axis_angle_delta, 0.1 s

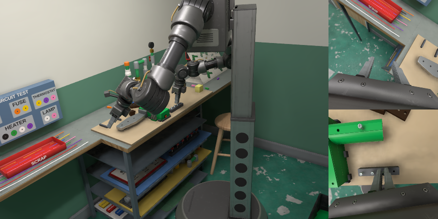R 300 -276 59, 21 -5 -98, -24 -97 0, 8. L 480 289 186, 57 0 -82, 0 -100 0, 50. Base. Camera -134 1411 797, 27 -87 -41, -96 -26 -8

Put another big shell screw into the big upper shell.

right position: 0.3 0.1 4.1; rotation: -0.17 0.98 0.14 0.1; gripper: 0.0
left position: 0.0 0.0 0.0
base: 0.0 0.0 0.0
